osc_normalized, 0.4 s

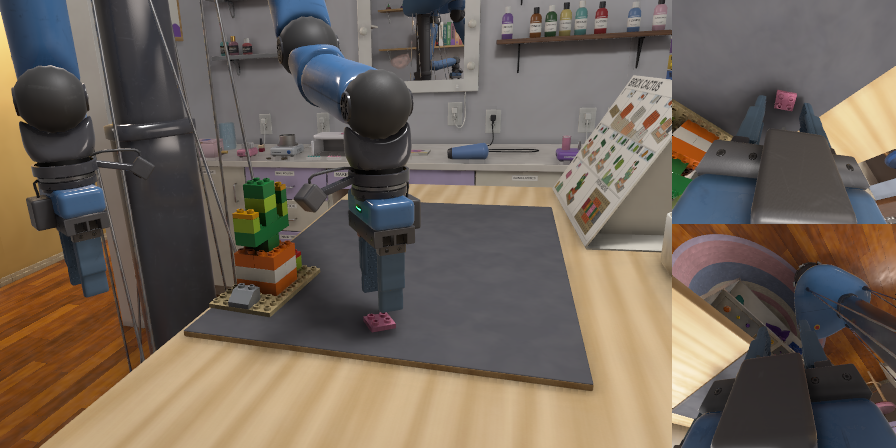R 297 -277 74, 0 0 -100, -100 -3 0, 43. L 555 -10 53, 0 0 -100, 91 -41 0, 50. Base. Camera 977 -418 321, -74 60 -29, 64 77 -5

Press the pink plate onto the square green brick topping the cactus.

[0.000, 0.000, 0.000, 0.000, 0.000, 0.000, 0.08, 0.004, -0.015, -0.020, 0.001, -0.002, -0.015, -0.06, 0.000, 0.000, 0.000]
